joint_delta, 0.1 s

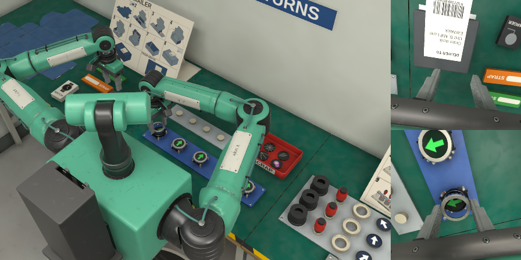R joints 94 -13 -93 88 -86 86 -162, 414 227 59, 0 0 -100, -99 14 0, 49. L joints 107 86 -95 121 97 -99 33, 426 456 132, 0 0 -100, 4 100 0, 53. Torso joints 509. Base. Camera -328 -562 1226, 52 42 -74, 62 -78 -2

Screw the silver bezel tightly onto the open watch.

R493502493500494494499490 B500500500
